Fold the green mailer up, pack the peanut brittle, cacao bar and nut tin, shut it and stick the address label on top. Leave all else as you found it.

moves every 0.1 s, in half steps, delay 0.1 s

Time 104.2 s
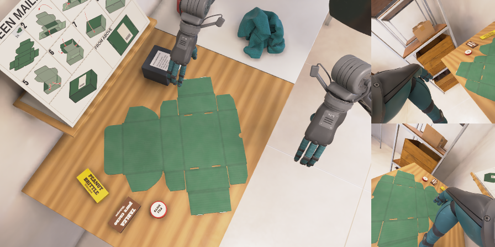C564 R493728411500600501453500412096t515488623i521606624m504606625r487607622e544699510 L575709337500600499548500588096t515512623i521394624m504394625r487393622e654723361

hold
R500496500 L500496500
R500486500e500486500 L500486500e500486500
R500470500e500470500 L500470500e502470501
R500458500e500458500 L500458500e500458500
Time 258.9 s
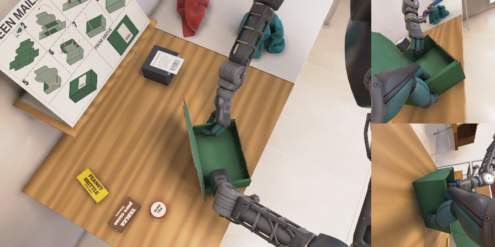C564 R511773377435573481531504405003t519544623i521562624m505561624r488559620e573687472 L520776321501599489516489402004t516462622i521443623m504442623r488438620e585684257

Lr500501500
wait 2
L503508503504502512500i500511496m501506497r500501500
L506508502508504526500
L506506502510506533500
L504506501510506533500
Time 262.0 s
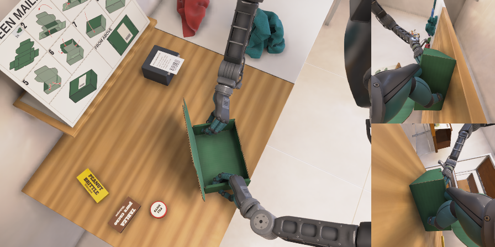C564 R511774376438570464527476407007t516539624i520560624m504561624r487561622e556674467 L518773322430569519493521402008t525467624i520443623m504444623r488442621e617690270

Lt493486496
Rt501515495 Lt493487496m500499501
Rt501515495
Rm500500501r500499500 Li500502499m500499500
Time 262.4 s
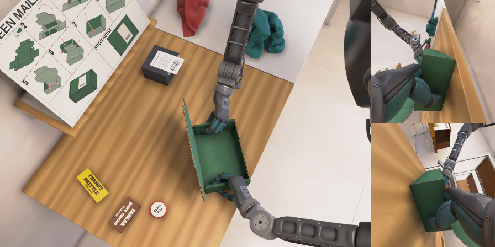C564 R511774376439570463528475407008t516538624i521561624m504561623r488561621e555674467 L518773322431569520493522403011t523468624i520442624m504442624r488443621e617690271

R502538518499494515500t501519493i500495498m500499500r500498500 L510542491505502510500t494482494i500504498m500501499r500501500
R502528513499496510500t502521492i500494498m500498500 L507532492504502508500t495480493i500505498
R501520509497498508500r500497499 L504522495502500505500
R501510503498498506500 L503512497502500505500r500501500
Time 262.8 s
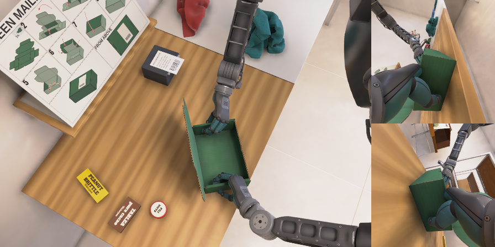C564 R512774376440571464527475407007t515538624i521560624m504561624r488562622e555674467 L518773322432570520493521402009t522467624i520443623m504443623r488444621e616690270

R501506504496500505500 L497506503501504509500
R500506513496504507500 L485504512502512513500
R500506525496510505500 L471504524502518513500
R499506540496516505500 L457506540502524511500
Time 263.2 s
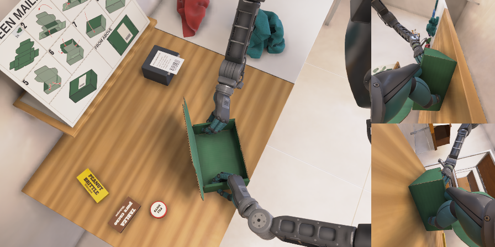C564 R512774377438571467523476406006t515539624i521560624m504561624r487562622e557675469 L517773323434572521493521403008t519466624i520444623m504443623r488444621e615690269

R502508551497522503500 L448506552503530510500
R503508558497528503500 L441506562502536507500e404528516
R503508560497530503500 L434508570502538505500r500499500e393528523
R501508559497530503500 L432508576504538506500e392528537
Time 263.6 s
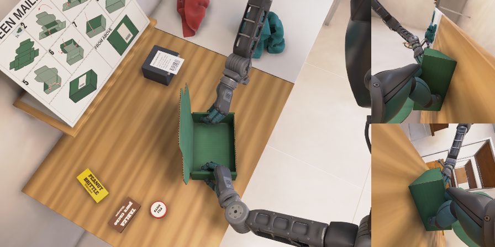C564 R511774389433571479504476403006t515539624i521559624m504561624r487562622e568679478 L506773334438571533473521406008t520467624i520444623m504443623r488444621e600694270

R502506556497532503500 L434506577504538508500
R503506554499532504500 L436506582504538508500r500501500
R502506551499530504500 L440506583504538506500
R501506547498526506500 L446506579504534506500
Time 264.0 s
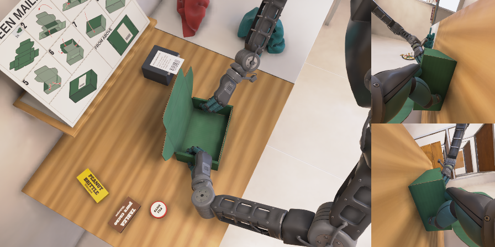C564 R511774401430571496480476405006t515539624i521559624m504561624r488562622e584685484 L493773349448571548451521415008t521467624i520444623m504443623r488444621e578698278

R500506538498522506500 L455506569504530506500
R502506526499516504500 L469506553504522506500
R501506515501508504500 L483506538505514504500
R499506508501502504500
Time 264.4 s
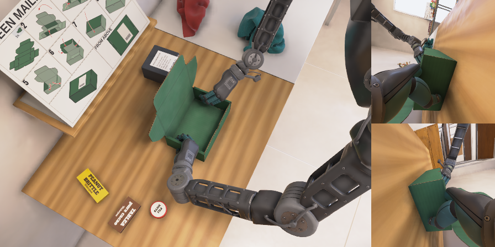C564 R511774408430571507466476409006t515538624i521559624m504560624r488562622e590686485 L484773359456571555438521424008t521467624i520444623m504443623r488444621e560698290

Rt501520492
hold
L505506510
Rt501512496i500498500r500498499 L506506508t497488497i500501500r500499500
R500504500499498502500t500502499i500499500m500499500r500499500 L504504506503502503500t499498500i500501500r500499500
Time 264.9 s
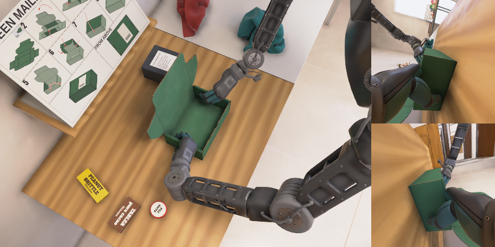C564 R511774410431571509463476410006t515539624i521559623m504560624r488562622e590686486 L483773361458571556437521425008t521467624i520444623m504443623r488444621e558698292

R500502500t500498500i500502500m500502500r500502500 L504504501502500501500t500502500i500498500m500498500r500498500
R499502502501500503500t500496500i500504500m500504500r500504500 L503502499t500504500i500496500m500496500r500496500
R501500503502500501500t500489500i500509500m500509500r500508500 L503500499t499508500i500491501m500491501r500489500
R502498501t500485500i500514501m500511501r500510500 L501500498501500503500t496510500i500486502m500489502r500491500
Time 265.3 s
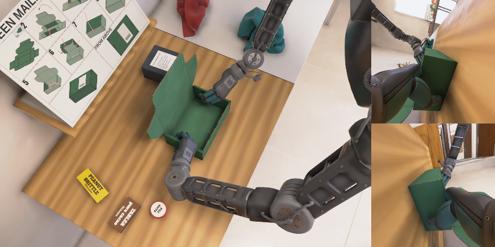C564 R511774410431572510463476410013t515535624i521562624m504563624r487564622e590686486 L484773361458572555437521425014t521470624i520441623m504440623r488441621e558698292

R501498498t500489500i500515501m500506501r500506500 L503498499t496507500i501484502r500490500
R503496497i500513501 L504494499t496503500i501486501m500495501r500494500
R504492495i500505501 L504492499i501493501
R506490496i500496500 L504488499i500503500m500498500
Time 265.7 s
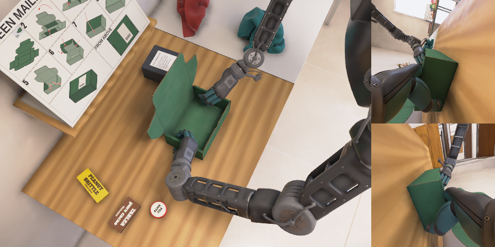C564 R511773410431572510463477410037t515523624i521578625m504571625r487572622e590686486 L484772361457572555437521425035t517478624i521425625m504431625r488430621e559698291

R505490498i500491500 L505488498i500506500
R503494497 Li500506500
hold
R500500500
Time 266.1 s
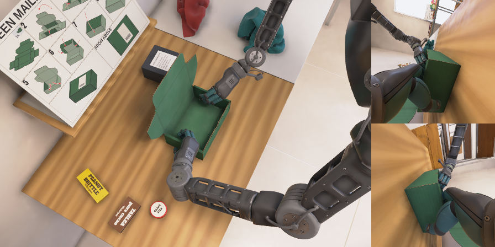C564 R512771409431572510463477410034t515523624i521572625m504571625r487572622e591685487 L485770360457571556437521425034t516478625i521428625m504429625r488429621e561698289

hold
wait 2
L497500501
hold
hold
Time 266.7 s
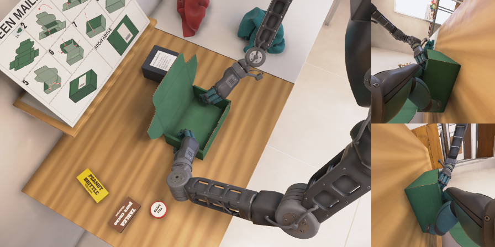C564 R513771409431572510463477410033t515523624i521571625m504571625r487572622e591685487 L485770360457571556437521425034t516478625i521429625m504429625r488429621e560698289

hold
R510480495500498494500t500496500i500504500m500505500r500504500 L510478495496500494500t499509500i500490500m500490500r500490500
R520458490498496489500 L520456490493498489500t499521500i500478500m500482501r500481501
R525446488498494487500m500504500 L527446484489494488500t499522500i500478500m500481501r500482501e523482438
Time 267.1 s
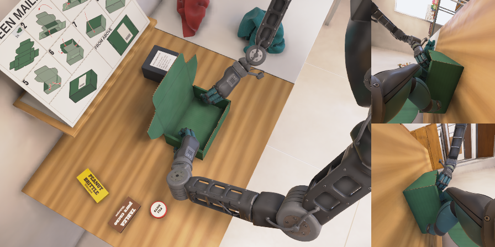C564 R514768409433574509463477410037t515521624i521573625m504573625r487574622e591684488 L486767360459573554438521424042t515482625i521424626m504424625r488424622e561698287

R527448490498496482500 L529448484490492486500m500485500r500485500
R519452506494502479500 L525456483493484483500
R511460523489510475500 L519470481498476482500r500496499
R507472534488516475500 L515480482499470483500
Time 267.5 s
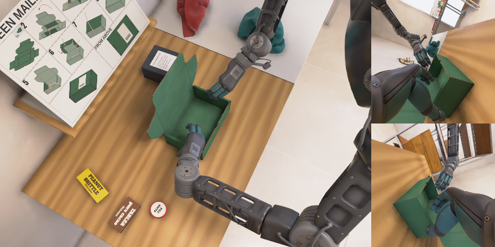C564 R519757408443582505461479410042t515519624i521575625m504575625r487576622e589675495 L491757356463581545448522417080t514501625i521406626m504406626r488406622e566694275

R502480539486520474500 L511486480501468485500
R497484541485520476500 L508490482501468485500
R496484543487520477500 L510492482501470485500
R496484543487520477500 L510492482503470486500
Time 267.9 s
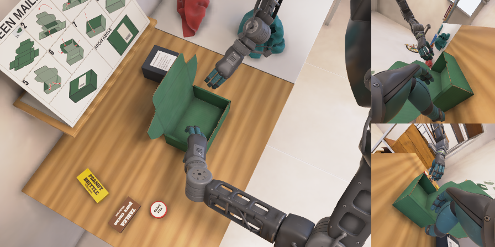C564 R520754415458591503447478418042t515519624i521575625m504575625r487576622e589667501 L494755352463585537468526409080t514501625i521406626m504406626r488405622e573692268

R496486543485520476500 L508494482503468486500
R498486542485520476500 L508494482501468485500
R498486544487520477500 L508494482501468485500
R496486543487520477500e494456517 L506492481501468485500
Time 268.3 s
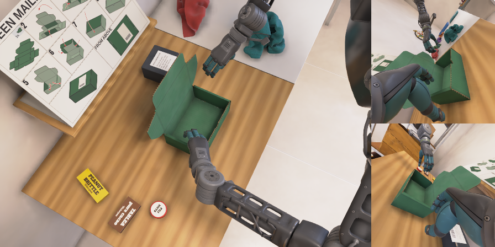C564 R521750425477597497430481431042t515519624i521575625m504575625r487576622e590660506 L496753347465589528497529404080t514501625i521406626m504406626r488405622e579689264

R497488541489518477500 L508492482501468485500
R497492527493512485500 L508492482501468485500
L508494482501468485500
L508494482501468485500
